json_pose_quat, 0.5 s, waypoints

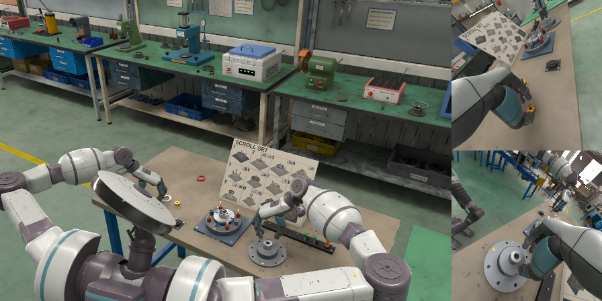R 598 -294 85, 0 0 -100, -3 100 0, 40, tips 21 28 153, 34 88 155, 9 88 155. L 722 274 43, 0 0 -100, -35 94 0, 31, tips 21 -32 153, 34 -83 154, 9 -84 155. Base. Camera -525 -457 1104, 83 25 -50, 29 -96 0
{"right": {"position": [0.598, -0.294, 0.085], "rotation": [0.002, 0.013, -1.000, 0.002], "gripper": 0.040, "thumb": [0.021, 0.028, 0.153], "index": [0.034, 0.088, 0.155], "middle": [0.009, 0.088, 0.155]}, "left": {"position": [0.722, 0.274, 0.043], "rotation": [0.002, -0.176, 0.984, -0.002], "gripper": 0.031, "thumb": [0.021, -0.032, 0.153], "index": [0.034, -0.083, 0.154], "middle": [0.009, -0.084, 0.155]}, "base": [0.000, 0.000, 0.000]}

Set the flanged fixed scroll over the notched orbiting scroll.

{"right": {"position": [0.577, -0.297, 0.078], "rotation": [-0.003, -0.061, -0.998, 0.001], "gripper": 0.041, "thumb": [0.021, 0.027, 0.153], "index": [0.034, 0.089, 0.155]}, "left": {"position": [0.722, 0.274, 0.044], "rotation": [0.003, -0.170, 0.986, 0.000], "thumb": [0.022, -0.034, 0.153], "index": [0.033, -0.083, 0.154], "middle": [0.009, -0.084, 0.154]}}
